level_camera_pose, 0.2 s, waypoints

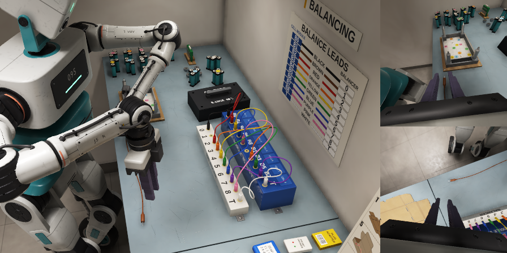R -100 790 706, 9 100 -2, 25 0 97, 24. L -243 920 1168, -18 70 69, 97 0 24, 29. Base. Camera 982, 0 63 78, 100 0 0
R475697426509600498525500597024 L439730542482570569597500524029 B500500500

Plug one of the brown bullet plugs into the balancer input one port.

R475697427 L439738541490571570599500515029 B499500500
